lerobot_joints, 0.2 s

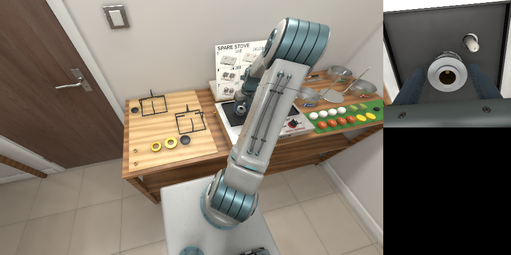R joints 39 35 8 104 -7 42 -25, 488 -272 108, 0 0 -100, -2 -100 0, 64. Torso joints 546. Base. Head -14 54. Camera -6 133 727, 57 -14 -81, -24 -97 0
{"j1.pos": 38.7, "j2.pos": 34.8, "j3.pos": 8.3, "j4.pos": 103.9, "j5.pos": -7.5, "j6.pos": 41.9, "j7.pos": -25.1, "grip.pos": 58, "t1.pos": 545.6, "forward.pos": 0.0, "left.pos": 0.0, "turn_left.pos": 0.0, "pan.pos": -13.6, "tilt.pos": 54.3}

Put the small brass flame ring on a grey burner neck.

{"j1.pos": 38.6, "j2.pos": 31.9, "j3.pos": 8.7, "j4.pos": 104.1, "j5.pos": -6.9, "j6.pos": 44.6, "j7.pos": -25.1, "grip.pos": 61, "t1.pos": 545.7, "forward.pos": 0.0, "left.pos": 0.0, "turn_left.pos": 0.0, "pan.pos": -13.6, "tilt.pos": 54.3}
